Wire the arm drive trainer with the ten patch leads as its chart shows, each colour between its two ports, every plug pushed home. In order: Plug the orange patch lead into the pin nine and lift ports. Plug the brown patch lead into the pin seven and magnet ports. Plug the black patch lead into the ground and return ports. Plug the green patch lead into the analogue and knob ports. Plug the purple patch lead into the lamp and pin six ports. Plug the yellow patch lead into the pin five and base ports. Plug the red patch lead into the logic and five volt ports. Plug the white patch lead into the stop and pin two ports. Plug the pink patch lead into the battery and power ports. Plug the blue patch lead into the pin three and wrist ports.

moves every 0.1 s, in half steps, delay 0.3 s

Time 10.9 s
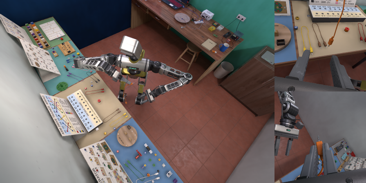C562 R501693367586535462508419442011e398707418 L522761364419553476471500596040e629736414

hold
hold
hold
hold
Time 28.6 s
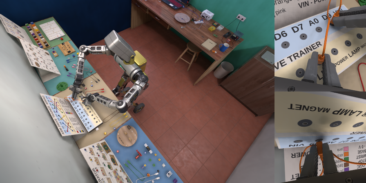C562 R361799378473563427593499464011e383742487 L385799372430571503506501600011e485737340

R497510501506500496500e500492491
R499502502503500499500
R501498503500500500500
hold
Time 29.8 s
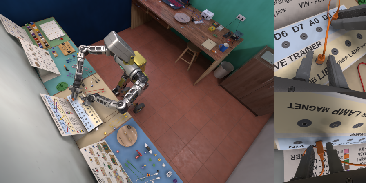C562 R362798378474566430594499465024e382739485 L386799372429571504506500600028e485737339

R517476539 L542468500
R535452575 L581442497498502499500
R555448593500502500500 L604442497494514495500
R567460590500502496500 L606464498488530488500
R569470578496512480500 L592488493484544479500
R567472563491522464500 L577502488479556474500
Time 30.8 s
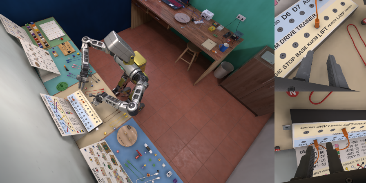C562 R381785404477567429587482455024e387737515 L415789370444582516541510591028e509723331

R525480508484538441500e509496518 L570512480491572478500e513510495
R525480508487536440500 L568510479493572481500e509514495
R525480508488536441500 L570510480500572482500e506514496
R525480508491536440500 L570508480504572482500
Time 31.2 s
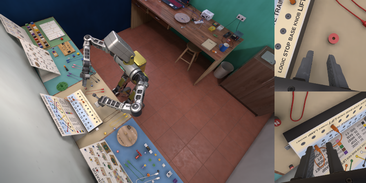C562 R387781407486566426557444439024e389737520 L430792366470592527581509558028e513724329

R525480508491534440500 L568508479508572484500
R523478507492534438500 L568506479511572487500
R525478508494534439500 L569508478517572488500
R525478508496534440500 L569506478521570488500
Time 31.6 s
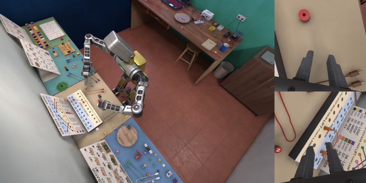C562 R392776409495564424509424435024e391737524 L445793362499593536600498510028e515728329

R525480508498534439500 L569504478526568488500
R524480510499532437500 L569504478528568489500e491514500
R524480510499532437500 L567504477530566488500e488512501
R525480508501532438500 L564504478530562488500e488512501
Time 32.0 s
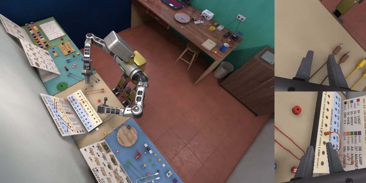C562 R397772410502562421466426441024e393737526 L457795358523588541593492464028e515731328

R525478508504530437500 L543502485520542492500
R525478508504530437500 L516502494508518497500
R524478510504530437500
R522480509505530440500 L498500499
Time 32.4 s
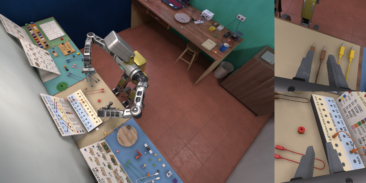C562 R403767413512558420421457457024e395737529 L473795352553575541562499422028e513734328

R515486505504520460500
hold
R500500500499500497500 L500500500
hold
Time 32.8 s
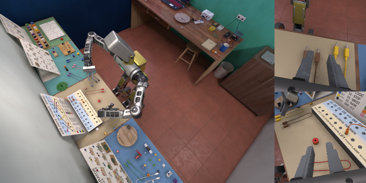C562 R408763414519554418403498476024e396737532 L474795352554574540559500419028e513734328

hold
L504518502500496500495
L505536503500494500500
L507544503500494500500
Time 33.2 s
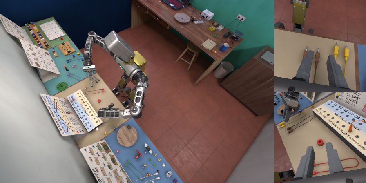C562 R408763414520553418403501477024e396737532 L474795352554574540559500419028e513734328

L507540503499494502500
L507536503
L507532503500498500500
L505530504
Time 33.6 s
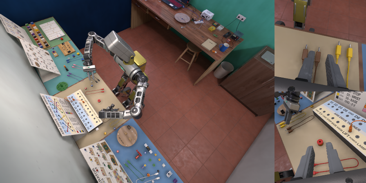C562 R408763414520553418403501477024e396737532 L475802353553574542562500422023e514738328

L505528504
L504518502
hold
hold
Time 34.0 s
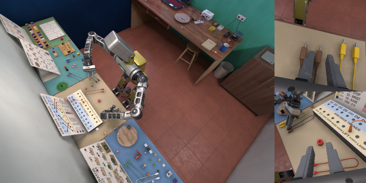C562 R408763414520553418403501477024e396737532 L476809353552574542563500423023e514741328

hold
R500500500500500500516 L499500502500500500477
hold
L500500500
hold
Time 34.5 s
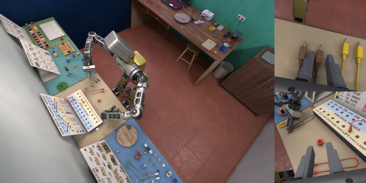C562 R408763414520553418403501477024e396737532 L476811353552574542563500423023e514741328

hold
hold
L498484499
L498460499501498503500
L499440502500496504500
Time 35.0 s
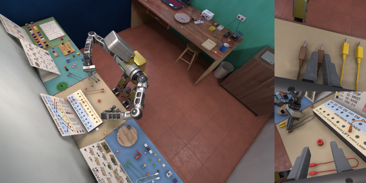C562 R408763414520553418403501477040e396737532 L476811354552574542563500423011e514741328

Re501500498 L499436502502492505500e526468497
L496432503505490507500e528468498
L496426503505488509500e534468499
L496410503506486512500
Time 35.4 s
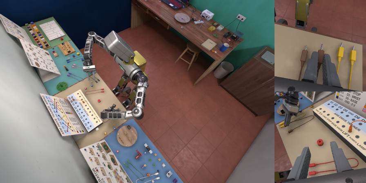C562 R408763414520553418403501477040e396737532 L476800354548576544566502425011e518737328

L495390502506484514500
L495376502506482514500
L494372504507480517500
L494372504508478520500e542462509
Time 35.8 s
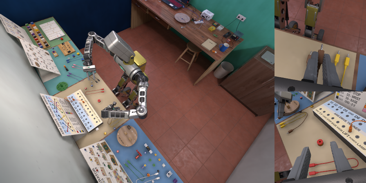C562 R408763414520553418403501477040e396737532 L475781354537578551573511432011e527730327

L492370503509476522500
L489370504509474522500
L489370504509474522500
L482372509511474523500
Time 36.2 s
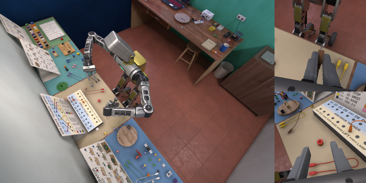C562 R408763414520553418403501477040e396737532 L474753355516579560580525445011e536723329

L473378520513472524500e513470511
L459390529513472524500e504466511
L450406538510472525500
L442418546510472525500
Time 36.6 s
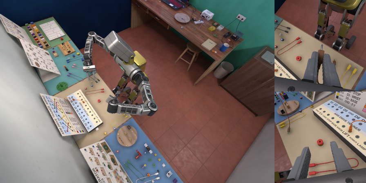C562 R408763414520553418403501477040e396737532 L470726357491574566583542464011e539717331

L439424548513472524500
L429432555513474524500
L420440564512472526500e486478506
L412452573514472527500e482474509
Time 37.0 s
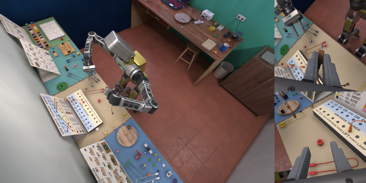C562 R408763414520553418403501477040e396737532 L459708366465565567579559485011e538712333

L404464580514474527500e475472510
L411476575512478521500
L429484559509482518500
L445488545506486514500
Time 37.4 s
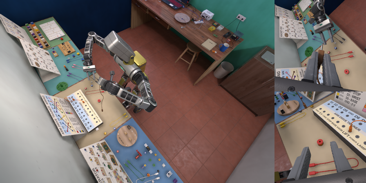C562 R408763414520553418403501477040e396737532 L443698379444552564570571503011e535708334

L451492541507486512500
L452492539506488512500
L458492535504490511500
L470494525504492506500
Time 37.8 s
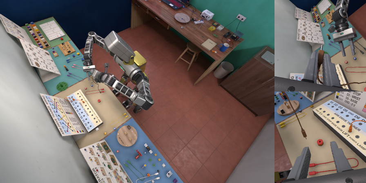C562 R408763414520553418403501477040e396737532 L427694392430540559559579517011e527702336

L486498511503496504500
L497500501
hold
hold
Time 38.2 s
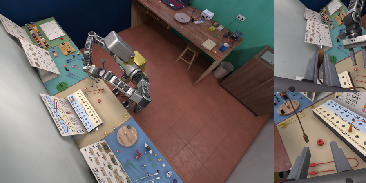C562 R408763415520553418403501477040e396737532 L421693398424535556554581522011e524698338

hold
hold
hold
hold
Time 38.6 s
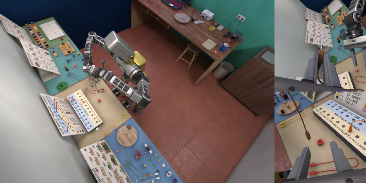C562 R408763414520553418403501477040e396737532 L421693398424534556554581522011e524699338

hold
hold
hold
hold
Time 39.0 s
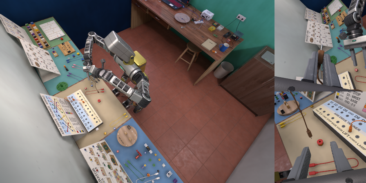C562 R408763414520553418403501477040e396737532 L421693398424534556554581522011e524699338

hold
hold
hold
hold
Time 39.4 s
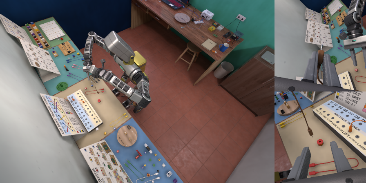C562 R408763414520553418403501477040e396737532 L421693398424534556554581522011e524699338

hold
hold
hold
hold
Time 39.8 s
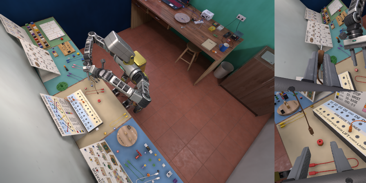C562 R408763414520553418403501477040e396737532 L421693398424534556554581522011e524699338

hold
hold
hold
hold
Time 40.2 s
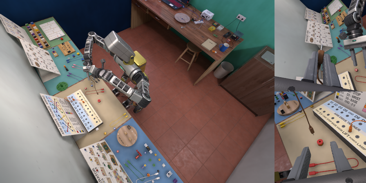C562 R408763414520553418403501477040e396737532 L421693398424534556554581522011e524699338

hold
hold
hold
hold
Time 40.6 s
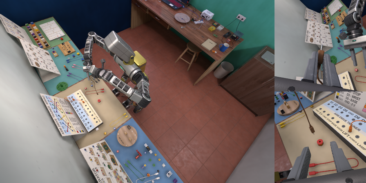C562 R408763414520553418403501477040e396737532 L421693398424534556554581522011e524699338

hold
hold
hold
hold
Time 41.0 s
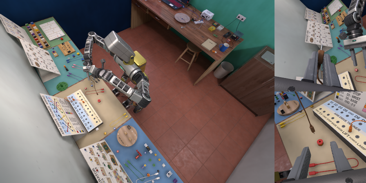C562 R408763414520553418403501477040e396737532 L421693398424534556554581522011e524699338

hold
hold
R514532462513482506500e463492438
R529564425525462512500
R536578406531454515500
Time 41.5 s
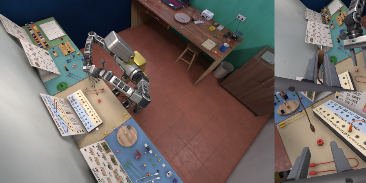C562 R408763414520553418403501477040e396737532 L421693398424534556554581522011e524699338

R536572411529458514500
R540548422520472510500
R539524432509486504500
R532510447504494502500e497488432
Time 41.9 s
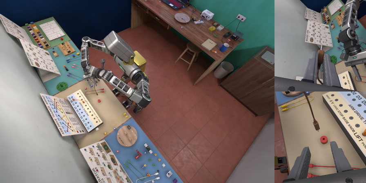C562 R415777397536570438414499450040e384736502 L421693398424535556554581522011e524698338

R525504461502498501500e500490449 Le503496504
R515502478
hold
hold
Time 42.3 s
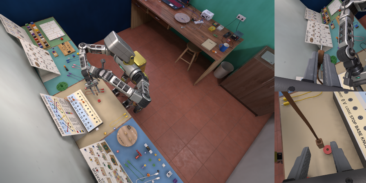C562 R422781385538574445418500443040e383735485 L421693397425535556554581523011e524699339

hold
hold
hold
R500500500500498500500
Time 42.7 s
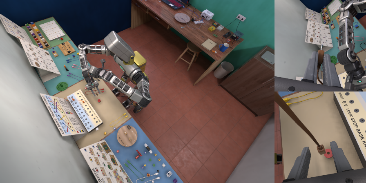C562 R423781384538574445417500444040e383735484 L421693398424534556554581522011e524698339

hold
R500500500
R500500500500500500460
hold
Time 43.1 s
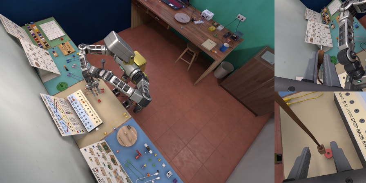C562 R423781384539574445418500443040e382736484 L421693398424534556554581522011e524698339

hold
hold
hold
hold
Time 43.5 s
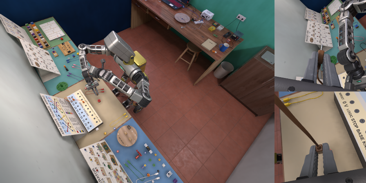C562 R423781384539574445418500443011e382736484 L421693398424534556554581522011e524698339

R471496506500512500500 L485520484487502505500
R418490514498532499500 L459554456463506513500
R380484520497546501500 L438580435445510518500
R367482522497552501500 L430588428438512519500
R369482523498552499500 L433586428437512521500e460524492
R368484525496552498500 L435586427438514519500e461524494
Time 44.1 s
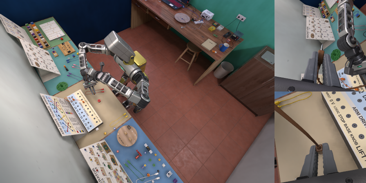C562 R408779387527573438408500460011e383735493 L413702390424541550547588500011e519702337

R371496524497550501500 L435586427437516516500e457526497
R375516524497548501500 L434588426437518512500e452530499
R405550518497538501500 L434588430437518512500e448530502
R448592511498522499500 L437592436437520512500e449530504
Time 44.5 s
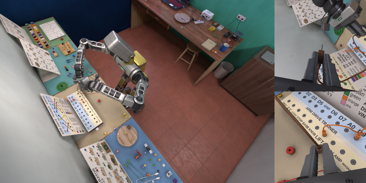C562 R380776392502572431400500497011e384733502 L399721374422551537533583456011e510708335

R483590503500508500500 L441600452436522509500
R497548501 L449610473436524504500
L457616493437524503500
R502502501 L462618504437524501500
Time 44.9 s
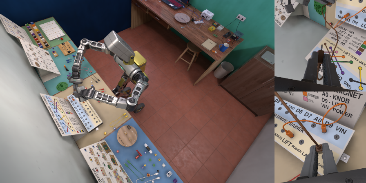C562 R367789395490571431401501515011e384736503 L387738362423558525520560423011e502713336

L467620509445522500500e447512528
L473620509456518499500
R500498500 L481622507469512500500
L492624503484506501500
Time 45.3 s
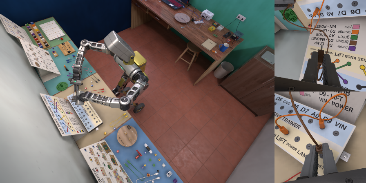C562 R367792395489571431401500515011e384739503 L378763361425566510503519402011e491718339

L498598504496502500500
L499548502
L500508500500500500500
hold
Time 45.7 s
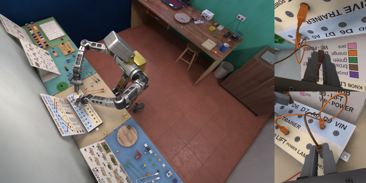C562 R367792395490571431401500515011e384739503 L375791362426567504495500400011e481728343

hold
hold
R502510501 L499508502
R503518504 L498516504
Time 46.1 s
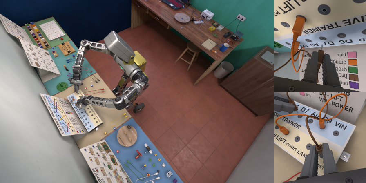C562 R367792395489571431401500515011e384739503 L375792362426567504495500400011e481728344

R503522504 L499518502
R501516503 L500514500
R501510498e499496497 L498510499
R499508497 L497508501
R500506500 L500508500
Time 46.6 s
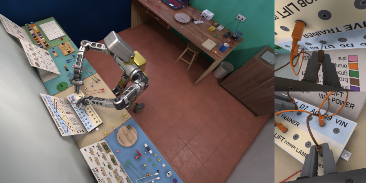C562 R367796395490571431401500515011e384740503 L375795362426567504495500400011e480730344

R501510503 L503510499
R502512501 L503514499
R500514500 L500516500
R501514498 L500512500498500499500
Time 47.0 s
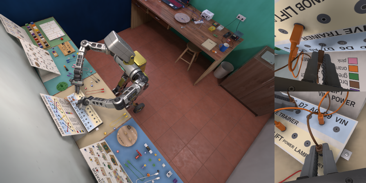C562 R367797395489571430401500515011e384740503 L375796362426567503495500400011e480731344

hold
L500506500
hold
hold
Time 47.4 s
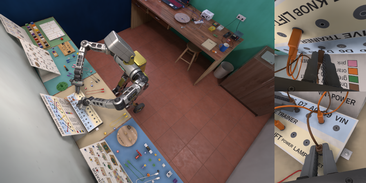C562 R367798395489571430401500515011e384740502 L375797362426567503495499400011e480732344

L498514499502500501500
R500508500 L496520498501500503500
L496524500500500504500
L495528502500500504500
R501514498501500498500 L496528500500500500500e490510506
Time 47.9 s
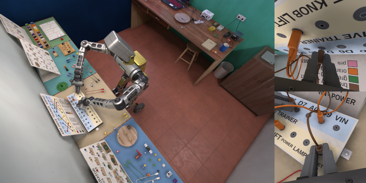C562 R367798395489571430401499515011e384740502 L375798362425566503495500400011e480733344

R502520496498500499500 L495528497501500494500e481490515
R500524496496500500500 L496522500499500488500e478486518
R495528496495500497500 L496520503499500488500e481490515
R498530495501500498500 L499510502
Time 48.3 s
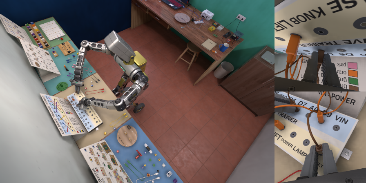C562 R367798395489570430401499515011e384741502 L375799362423563504495499400011e481735343

R501530494508500497500 L500502500501500498500
R498530495512500497500 L502500501
R497522496510500498500
R498512499 L500498500
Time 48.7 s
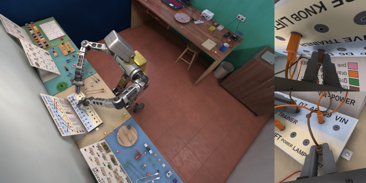C562 R367800395489569429401500515011e384741503 L375799362425566503495499400011e479731345

R500502500500500500500
R500500500
R500500500
hold
